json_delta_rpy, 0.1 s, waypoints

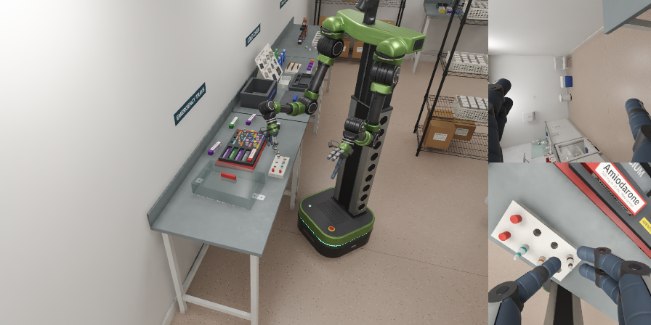R 552 -81 142, -1 -2 -100, 1 -100 2, 19, tips 0 -19 146, 12 17 146, -12 18 146. L 528 431 317, 86 40 -33, -31 -11 -94, 126, tips 0 75 145, 12 -74 147, -12 -74 147. Base. Camera 1481 1421 1364, -35 -71 -61, -89 45 -2

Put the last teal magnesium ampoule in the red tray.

{"right": {"position": {"x": -14.6, "y": 80.6, "z": -20.9}, "rotation": {"roll": 1.1, "pitch": -0.4, "yaw": 5.2}, "thumb": {"thumb_x": 0.0, "thumb_y": -0.1, "thumb_z": 0.0}, "index": {"index_x": 0.0, "index_y": -0.1, "index_z": 0.0}, "middle": {"middle_x": 0.0, "middle_y": 0.5, "middle_z": 0.9}}, "left": {"position": {"x": 0.4, "y": -0.2, "z": 0.1}}, "base": {"forward": 0.0, "left": 0.1, "turn_left": 0.0}}
